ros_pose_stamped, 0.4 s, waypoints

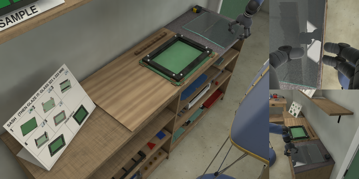R 399 -886 31, 19 -5 -98, -96 22 -19, 37, tips 0 -31 159, 15 28 160, -15 28 160. Base. Camera 163 823 1124, 37 -58 -73, -84 -54 0
pose: {position: {x: 0.3995, y: -0.8857, z: 0.0313}, orientation: {x: -0.619, y: 0.779, z: -0.079, w: 0.058}}
gripper: {position: 0.0368}
thumb: {thumb_x: 0.0000, thumb_y: -0.0311, thumb_z: 0.1588}
index: {index_x: 0.0152, index_y: 0.0283, index_z: 0.1596}
middle: {middle_x: -0.0152, middle_y: 0.0281, middle_z: 0.1595}
base: {forward: 0.0000, left: 0.0000, turn_left: 0.000}

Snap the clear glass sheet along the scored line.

pose: {position: {x: 0.4005, y: -0.8855, z: 0.0195}, orientation: {x: -0.619, y: 0.779, z: -0.079, w: 0.058}}
gripper: {position: 0.0381}
thumb: {thumb_x: 0.0000, thumb_y: -0.0306, thumb_z: 0.1582}
index: {index_x: 0.0152, index_y: 0.0291, index_z: 0.1597}
middle: {middle_x: -0.0152, middle_y: 0.0290, middle_z: 0.1599}
